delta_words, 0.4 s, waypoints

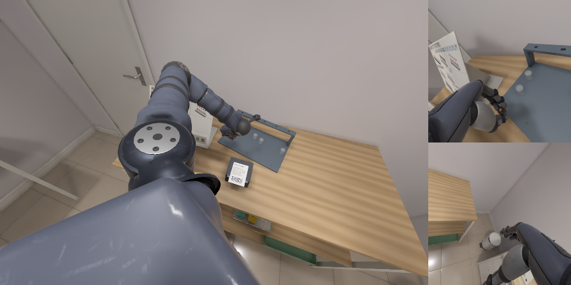R 469 200 -326, 0 100 0, 89 0 46, 96, tips 15 -12 123, 21 106 124, 4 106 125, -13 107 122, -28 104 102. L 97 620 550, 12 99 9, 53 1 -85, 7, tips 14 -36 124, 24 -56 125, 6 -59 125, -10 -42 56, -22 -42 51. Base. Head 63 51. Camera 725, 0 77 63, 100 0 0

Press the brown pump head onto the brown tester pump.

R right 0 L left 150 up 21 near 10 ccw 16 close 7t503481493i497510496m500509496r500500500l500500500 B500500500 E499500
